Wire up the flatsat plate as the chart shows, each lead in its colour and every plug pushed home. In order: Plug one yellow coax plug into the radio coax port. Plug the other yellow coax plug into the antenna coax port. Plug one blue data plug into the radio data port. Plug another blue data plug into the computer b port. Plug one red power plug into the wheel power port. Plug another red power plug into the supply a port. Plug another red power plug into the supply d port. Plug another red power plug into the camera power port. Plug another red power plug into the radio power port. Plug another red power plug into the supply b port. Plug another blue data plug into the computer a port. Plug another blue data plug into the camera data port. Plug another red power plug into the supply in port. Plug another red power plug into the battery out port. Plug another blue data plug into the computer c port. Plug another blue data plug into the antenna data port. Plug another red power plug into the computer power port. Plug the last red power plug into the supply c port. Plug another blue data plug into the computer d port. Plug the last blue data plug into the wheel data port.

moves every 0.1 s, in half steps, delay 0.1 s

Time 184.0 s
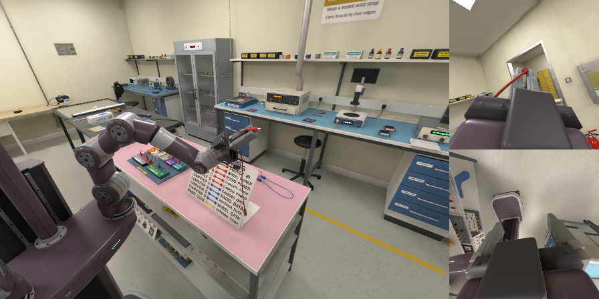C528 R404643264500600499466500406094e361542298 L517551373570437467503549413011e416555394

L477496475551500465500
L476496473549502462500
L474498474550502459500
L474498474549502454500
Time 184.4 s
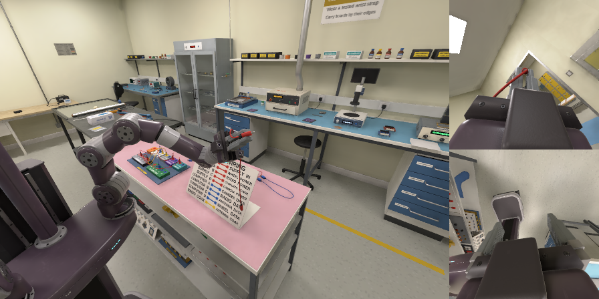C528 R404643264500600499466500406094e361542298 L512551367555439443519575437011e419557397

L474498474547504451500
L472500475545506448500
L471500473544508443500
L471502476544510439500
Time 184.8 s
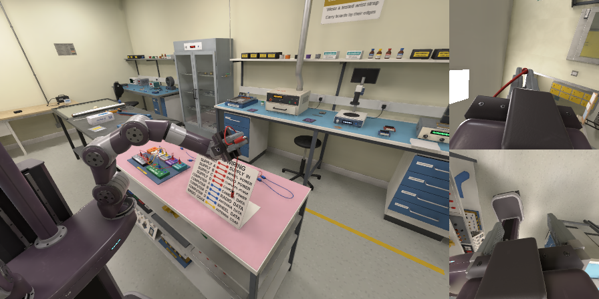C528 R404643264500600499466500406094e361542298 L507552361533447422547581465011e424559399

L471502476544512434500
L471504476544512432500
L471506476542514428500
L472508478541516427500
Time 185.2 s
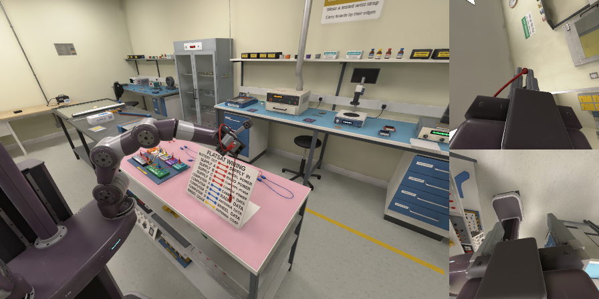C528 R404643264500600499466500406094e361542298 L501553356505467406579559484011e431563401

L473508479539518428500
L475508483537518431500
L480506487527514445500
L487504491517510463500
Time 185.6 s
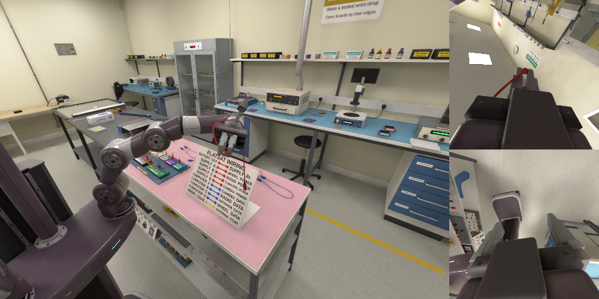C528 R404643264500600499466499406094e361542299 L496555351483499401597515483011e439567401

L491500496508506483500
hold
L497498499
hold
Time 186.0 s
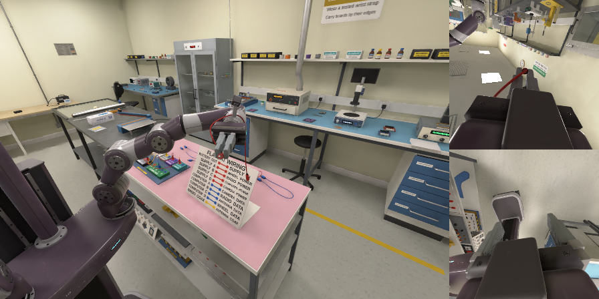C528 R404643264500600499466499406094e361542299 L495556350479510403598500479011e441568400

hold
hold
hold
hold
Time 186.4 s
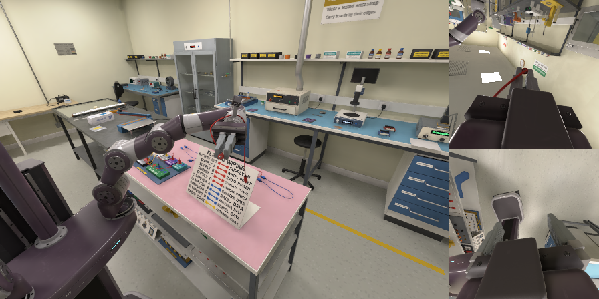C528 R404643264500600499466499406094e361542299 L495556350479510403598500479011e441568400

B497501500
B493503500
B488506500
B484508500
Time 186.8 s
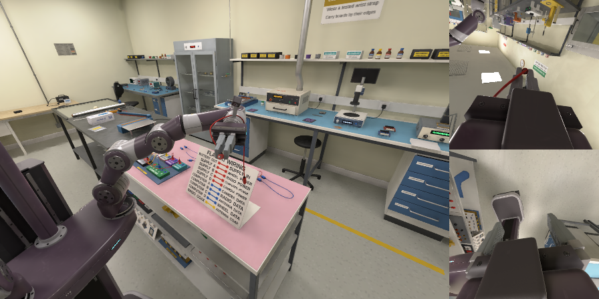C528 R403643264500600500466500406094e360542300 L494556350479510403598500479011e440568401

B479509500
B475511500
B472513500
B468515500
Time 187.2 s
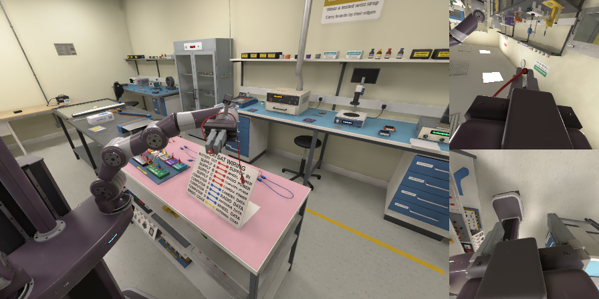C528 R396643271500600499466500406094e353542306 L487556358479509403598500479011e433568408

B463516500
B460518500
B457520500
B453522500
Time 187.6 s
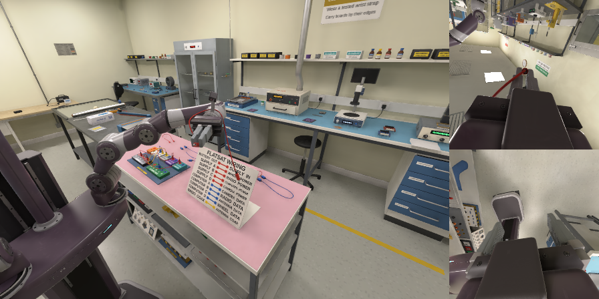C528 R384643283500600500466500406094e341542318 L475556369479509403598500479011e421568420

B449523500
B447524500
B444525500
B442527499
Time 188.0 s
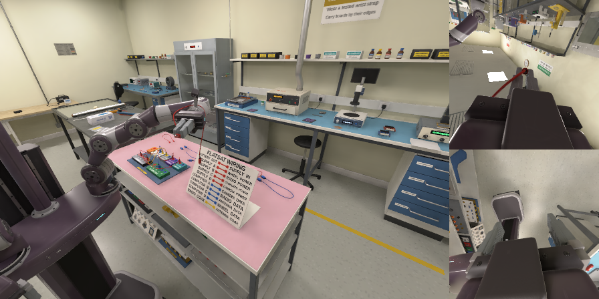C528 R368643299500600499466500406094e325542334 L459556386479509403598500479011e405568436

B439528499
B437528500
B435529500
B434530500
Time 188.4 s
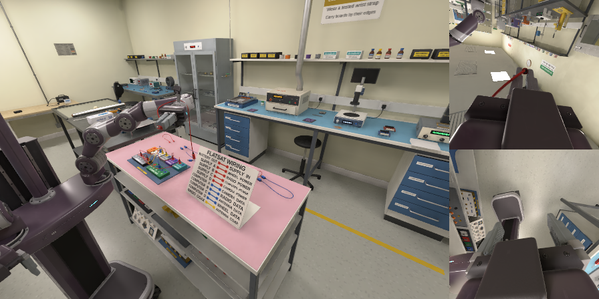C528 R347643319500600499466499406094e304542354 L439556405479509403598500479011e385568456

B433531500
B432531500
B430532500
B430532500
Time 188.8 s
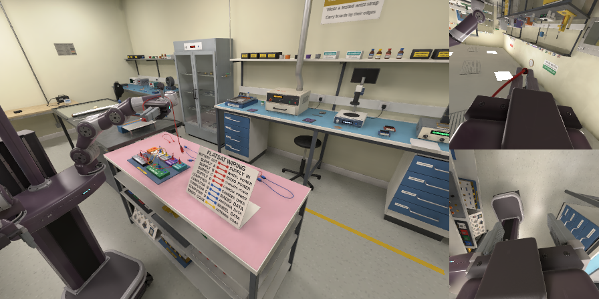C528 R325643341500600499466500406094e282542376 L416556427479509403598500479011e362568478

B430532500
B430531500
B430531500
B431532500
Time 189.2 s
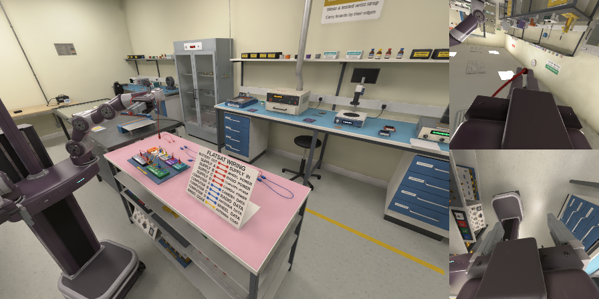C528 R301643364500600499466499406094e259542399 L392556451479509403598500479011e339568501

B432531499
B433530499
B435530500
B437529500
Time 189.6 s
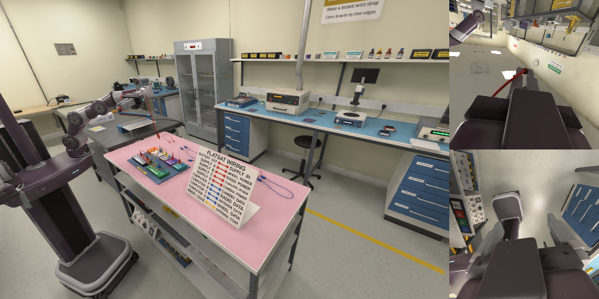C528 R278643387500600499466499406094e236542421 L370556473479509403598500479011e316568523

B438528500
B440527500
B443526500
B446525500
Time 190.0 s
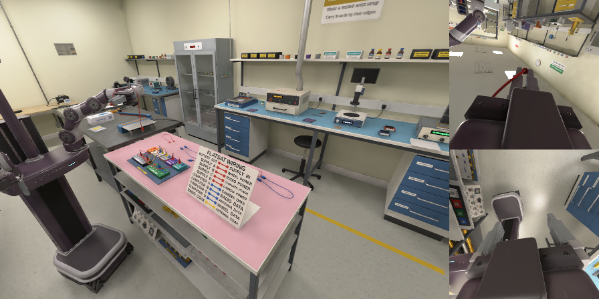C528 R258643407500600499466499406094e215542442 L349556493479509403598500479011e295568544

B448524500
B451522500
B455520500
B459519500
